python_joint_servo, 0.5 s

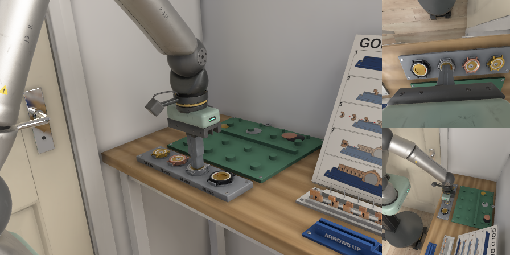R joints 5 22 13 116 -7 43 13, 482 49 28, 0 0 -100, 0 100 0, 0. Torso joints 487. Camera -36 -548 404, 61 71 -35, 73 -67 -9
arm.servo_j([0.082, 0.380, 0.229, 2.025, -0.128, 0.749, 0.228])
arm.gripper.move(0.000)
torso.move(0.487)

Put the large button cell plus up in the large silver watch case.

arm.servo_j([0.084, 0.368, 0.232, 2.008, -0.121, 0.771, 0.222])
arm.gripper.move(0.027)
